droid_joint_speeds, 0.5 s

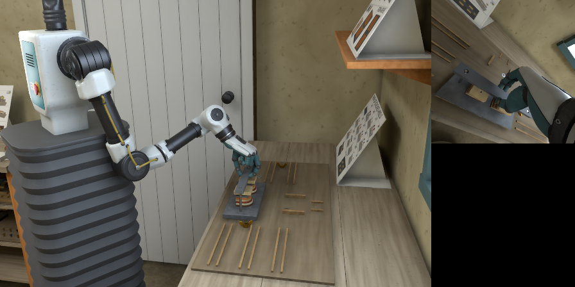R joints 9 4 101 -26 -87 45, 448 -336 917, -4 -4 -100, 65 -76 0, 20, tips 15 29 124, 23 64 125, 6 64 125, -11 43 56, -22 42 51. Torso joints 440. Base. Camera -416 -1361 1486, 55 77 -32, 80 -60 -4

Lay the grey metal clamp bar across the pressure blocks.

[-0.03, -0.01, -0.07, -0.01, 0.09, 0.04, 0.94, 0.000, 0.000, 0.000, 0.000, 0.000, 0.000, 0.000, 0.000, 0.000, 0.000, 0.000, 0.000, 0.000, 0.000, 0.000, 0.000, 0.000, 0.000, 0.000]
